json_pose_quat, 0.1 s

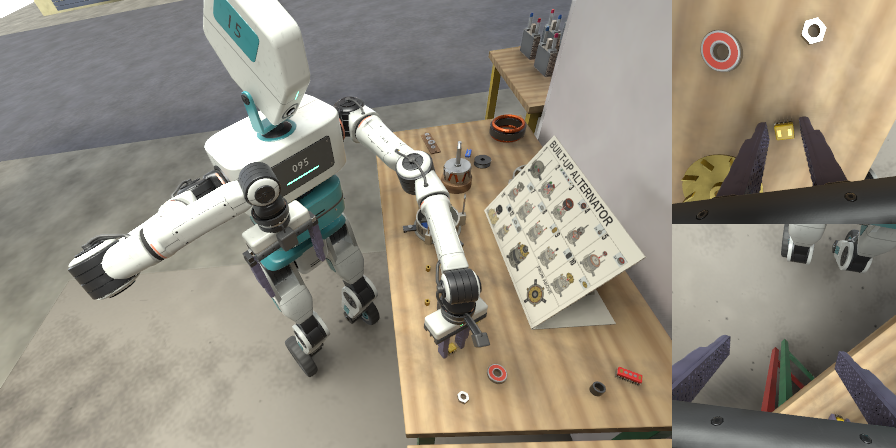R 332 -168 254, 0 0 -100, 0 100 0, 128. L 611 39 20, 0 0 -100, -22 -98 0, 38. Base. Camera 837 -313 887, -62 34 -71, 61 78 -16
{"right": {"position": [0.332, -0.168, 0.254], "rotation": [0.000, 0.000, 1.000, 0.001], "gripper": 0.128}, "left": {"position": [0.611, 0.039, 0.020], "rotation": [0.002, 0.994, -0.110, 0.001], "gripper": 0.038}, "base": [0.000, 0.000, 0.000]}

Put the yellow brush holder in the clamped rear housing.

{"left": {"gripper": 0.000}}
